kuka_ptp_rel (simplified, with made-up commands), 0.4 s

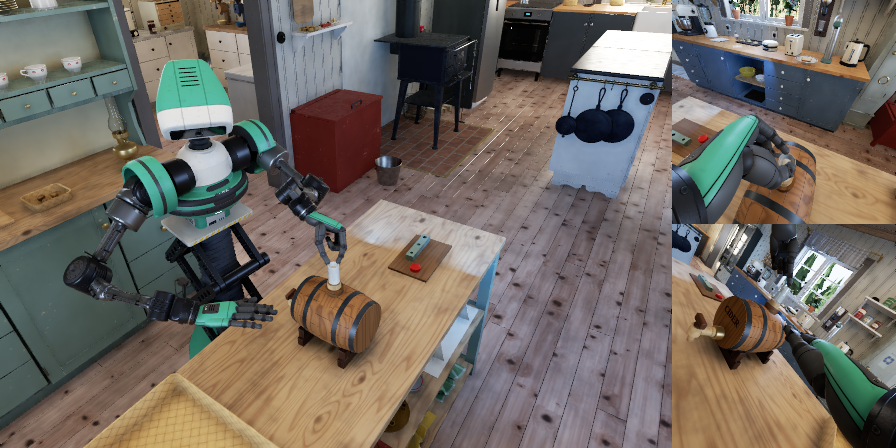R joints 20 58 -11 101 102 -46 -45, 545 -263 952, 33 35 -88, 61 63 48, 28, tips 55 104 74, 27 141 100, 5 153 102, -18 145 97, -40 123 85. L joints 72 6 -49 85 11 -94 106, 650 -25 1097, 46 -44 -77, -68 -73 1, 5, tips 15 -32 124, 16 -60 125, 6 -43 73, -10 -41 66, -22 -39 59. Torso joints 260. Base. Camera 1286 -674 1809, -58 60 -55, 74 67 -4

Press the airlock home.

R: PTP_REL {A1 0.34, A2 -0.22, A3 -0.22, A4 -0.40, A5 -0.02, A6 -0.18, A7 -0.14}
R: GRIP(28.3)
L: PTP_REL {A1 -0.83, A2 -0.32, A3 -0.72, A4 -1.28, A5 -0.35, A6 0.49, A7 -0.39}
L: GRIP(2.0)
L: SET_thumb({thumb_x -0.1, thumb_y 1.8, thumb_z 0.5})
L: SET_index({index_x 0.1, index_y -2.4, index_z 0.8})
L: SET_middle({middle_x 0.1, middle_y 0.0, middle_z 1.2})
L: SET_ring({ring_x 0.3, ring_y 0.0, ring_z 1.9})
L: SET_little({little_x 0.0, little_y 0.0, little_z 1.0})
